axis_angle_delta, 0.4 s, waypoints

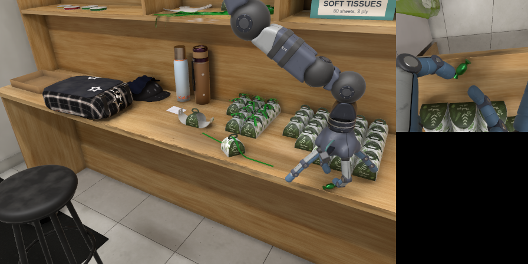R 321 37 34, 0 0 -100, -64 77 1, 31, tips 0 -23 133, 114 0 129, 0 23 132, -114 0 129. Base. Camera 418 -697 547, -50 72 -47, 84 55 -5

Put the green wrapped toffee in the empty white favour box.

position: 0.0 0.0 -3.7; rotation: -0.15 -0.92 -0.36 0.2; gripper: 3.1; thumb: 0.0 0.0 0.0; index: 0.0 0.0 0.0; middle: 0.0 0.0 0.0; ring: 0.0 0.0 0.0
